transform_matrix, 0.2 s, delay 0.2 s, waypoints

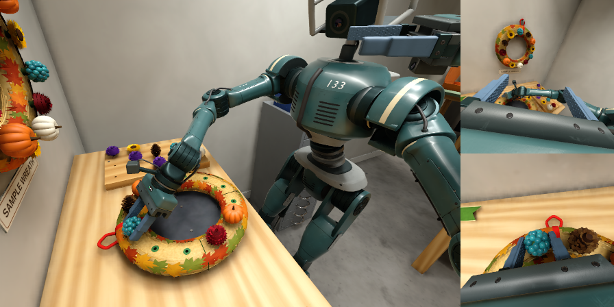R 682 44 53, 68 11 -72, 17 -99 0, 46. L 310 218 470, 71 -70 -7, -70 -71 12, 110. Base. Camera 649 443 473, -42 -75 -51, -89 46 5
right matrix: 0.709 0.167 0.685 0.682 0.124 -0.986 0.113 0.044 0.694 0.005 -0.720 0.053; gripper: 0.046
left matrix: 0.132 -0.695 0.706 0.310 0.033 -0.709 -0.704 0.218 0.991 0.116 -0.070 0.470; gripper: 0.110
base: 0.000 0.000 0.000

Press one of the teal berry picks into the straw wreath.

right matrix: 0.711 0.165 0.684 0.681 0.120 -0.986 0.114 0.043 0.693 0.001 -0.721 0.058; gripper: 0.058
left matrix: 0.131 -0.695 0.707 0.309 0.033 -0.709 -0.704 0.218 0.991 0.115 -0.070 0.471
